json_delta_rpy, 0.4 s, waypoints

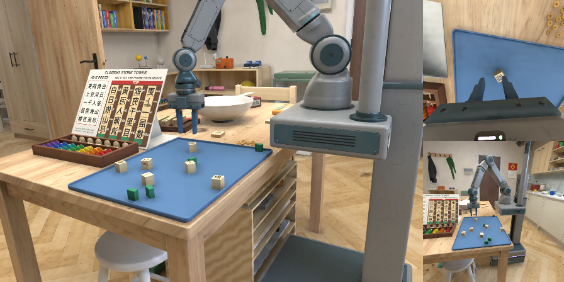R 448 231 75, 0 3 -100, -97 -25 -1, 38. Base. Camera -159 1058 334, 51 -81 -28, -85 -52 -5

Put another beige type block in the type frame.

{"arm": {"position": {"x": 6.7, "y": 162.3, "z": -6.5}, "rotation": {"roll": -1.0, "pitch": -0.1, "yaw": 1.1}}, "base": {"forward": 0.0, "left": 0.1, "turn_left": 0.0}}
